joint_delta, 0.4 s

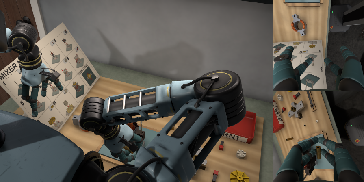R joints 101 28 -114 131 -107 93 130, 358 -130 115, 29 -33 -90, -84 36 -41, 0, tips 18 -7 130, 19 7 130, -19 13 131, -19 -13 131. L joints 103 59 -94 123 -80 92 -119, 392 194 211, 0 -1 -100, -100 6 0, 112, tips 19 64 132, 19 -71 129, -19 -24 131, -19 24 131. Torso joints 754. Base. Camera -116 -324 780, 72 27 -64, 34 -94 -1

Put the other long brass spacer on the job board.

R558393269469361552072500t500502499i500497499m500494498r500506498 L500500500500500500500500t500500500i500500500m500500501r500500500 B500500500
